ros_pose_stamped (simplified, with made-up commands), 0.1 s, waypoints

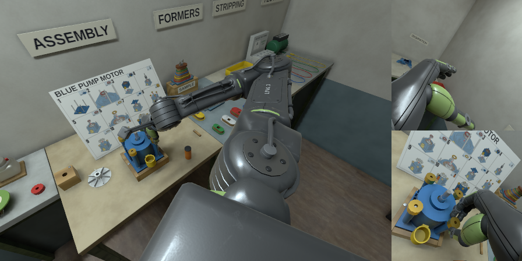R 365 -379 964, 7 -3 -100, 85 -53 7, 16, tips 14 32 124, 24 63 125, 6 64 125, -10 43 56, -22 42 51. L 431 335 1412, 95 -26 -16, -30 -91 -29, 96, tips 15 12 123, 21 -106 124, 4 -106 125, -13 -107 122, -28 -104 102. Base. Head -65 45. Camera 54 -74 1419, 30 -64 -71, -91 -43 0
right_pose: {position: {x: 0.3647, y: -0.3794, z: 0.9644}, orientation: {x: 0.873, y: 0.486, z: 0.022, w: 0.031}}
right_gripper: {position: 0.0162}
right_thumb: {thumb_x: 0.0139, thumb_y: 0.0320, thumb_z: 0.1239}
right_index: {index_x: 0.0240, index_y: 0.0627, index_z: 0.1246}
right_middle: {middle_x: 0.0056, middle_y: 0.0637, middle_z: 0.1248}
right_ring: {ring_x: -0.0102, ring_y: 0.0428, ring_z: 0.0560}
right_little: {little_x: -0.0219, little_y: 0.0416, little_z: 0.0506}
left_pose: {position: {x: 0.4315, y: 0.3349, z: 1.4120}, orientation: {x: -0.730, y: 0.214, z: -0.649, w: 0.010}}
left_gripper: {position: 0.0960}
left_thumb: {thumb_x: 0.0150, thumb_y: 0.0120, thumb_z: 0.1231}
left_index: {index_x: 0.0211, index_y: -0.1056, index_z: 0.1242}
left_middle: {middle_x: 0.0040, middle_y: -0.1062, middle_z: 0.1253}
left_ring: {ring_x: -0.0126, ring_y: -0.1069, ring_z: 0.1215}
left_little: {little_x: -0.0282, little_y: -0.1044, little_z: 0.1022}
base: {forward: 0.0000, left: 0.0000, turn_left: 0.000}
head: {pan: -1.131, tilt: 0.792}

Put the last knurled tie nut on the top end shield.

right_pose: {position: {x: 0.3648, y: -0.3803, z: 0.9637}, orientation: {x: 0.963, y: 0.269, z: 0.010, w: 0.034}}
right_gripper: {position: 0.0022}
right_thumb: {thumb_x: 0.0167, thumb_y: 0.0508, thumb_z: 0.1174}
right_index: {index_x: 0.0217, index_y: 0.0526, index_z: 0.1222}
right_middle: {middle_x: 0.0063, middle_y: 0.0546, middle_z: 0.1214}
right_ring: {ring_x: -0.0106, ring_y: 0.0422, ring_z: 0.0558}
right_little: {little_x: -0.0208, little_y: 0.0398, little_z: 0.0521}
left_pose: {position: {x: 0.4316, y: 0.3350, z: 1.4118}, orientation: {x: -0.730, y: 0.214, z: -0.649, w: 0.009}}
base: {forward: 0.0000, left: 0.0006, turn_left: 0.000}
head: {pan: -1.123, tilt: 0.792}
